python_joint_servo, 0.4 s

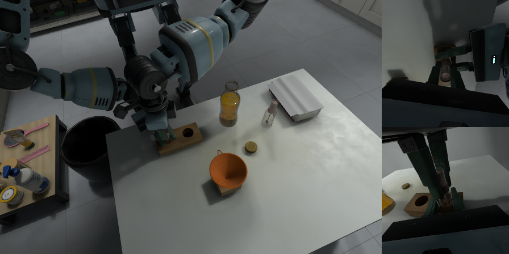R joints 93 27 -121 100 -44 -78 -58, 524 -88 47, 94 25 -22, 25 -97 0, 28. L joints 103 -5 -85 68 61 -86 -33, 517 -89 78, 0 1 -100, -96 27 1, 23. Torso joints 162. Base. Camera 862 -95 565, -56 14 -82, 35 93 -8
right.servo_j([1.627, 0.479, -2.114, 1.737, -0.763, -1.366, -1.016])
right.gripper.move(0.028)
left.servo_j([1.789, -0.087, -1.492, 1.183, 1.059, -1.499, -0.569])
left.gripper.move(0.023)
torso.move(0.162)
base.move(0.000, 0.000, 0.000)

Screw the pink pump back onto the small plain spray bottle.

right.servo_j([1.623, 0.478, -2.115, 1.730, -0.772, -1.368, -1.010])
right.gripper.move(0.020)
left.servo_j([1.849, -0.094, -1.584, 1.158, 1.155, -1.434, -1.373])
left.gripper.move(0.013)
